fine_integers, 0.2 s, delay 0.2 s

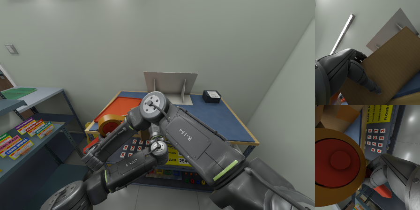R 617 39 906, 97 23 -2, 8 -45 -89, 16, tips 12 24 104, 17 52 105, 3 53 106, -10 53 102, -23 52 92. L 531 -239 944, 73 -24 -64, -61 20 -77, 81, tips 13 11 103, 18 -87 105, 4 -89 105, -11 -90 102, -24 -88 86. Base. Head -28 33. Camera 133 -41 1367, 74 -39 -55, -47 -88 0
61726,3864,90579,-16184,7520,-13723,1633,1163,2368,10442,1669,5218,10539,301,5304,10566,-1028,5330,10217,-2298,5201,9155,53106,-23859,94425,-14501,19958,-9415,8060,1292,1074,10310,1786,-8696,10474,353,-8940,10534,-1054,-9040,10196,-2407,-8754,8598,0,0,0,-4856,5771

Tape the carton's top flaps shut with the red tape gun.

61781,3668,88118,-15883,7743,-13497,154,1437,5996,8636,1669,3855,10045,351,4442,10265,-1005,4918,10039,-2137,4763,8940,53096,-23839,94170,-14536,19989,-9343,7131,1280,1103,10362,1698,-7487,10742,324,-8700,10528,-1042,-8964,10187,-2403,-8763,8602,4,1,-2,-4840,5796
